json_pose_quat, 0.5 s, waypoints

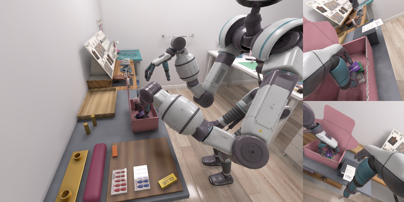R 612 -63 982, 5 11 -99, 99 10 6, 119, tips 21 -14 152, 30 130 154, 6 130 155. L 725 128 828, 2 -3 -100, -58 82 -3, 19, tips 24 -31 134, 25 -85 135, 9 -55 79. Base. Camera 696 833 1375, -4 -84 -54, -100 4 0
{"right": {"position": [0.612, -0.063, 0.982], "rotation": [0.019, -0.667, -0.742, -0.059], "gripper": 0.119, "thumb": [0.021, -0.014, 0.152], "index": [0.030, 0.130, 0.154], "middle": [0.006, 0.130, 0.155]}, "left": {"position": [0.725, 0.128, 0.828], "rotation": [0.006, -0.302, 0.953, -0.015], "gripper": 0.019, "thumb": [0.024, -0.031, 0.134], "index": [0.025, -0.085, 0.135], "middle": [0.009, -0.055, 0.079]}, "base": [0.000, 0.000, 0.000]}

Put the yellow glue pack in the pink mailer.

{"left": {"position": [0.722, 0.128, 0.861], "gripper": 0.029, "thumb": [0.024, -0.024, 0.134], "index": [0.024, -0.091, 0.135], "middle": [0.009, -0.055, 0.087]}}
